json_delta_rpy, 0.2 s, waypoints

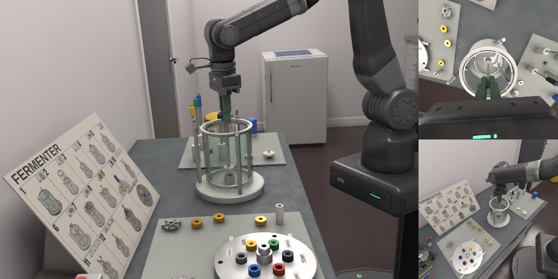R 491 -187 221, 0 0 -100, -15 -99 0, 7. Base. Camera 985 719 512, -41 -85 -32, -89 46 -8

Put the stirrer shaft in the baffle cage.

{"arm": {"position": {"x": 0.0, "y": -0.4, "z": -8.7}, "grip": 0.00}, "base": {"forward": -0.1, "left": 0.3, "turn_left": 0.0}}
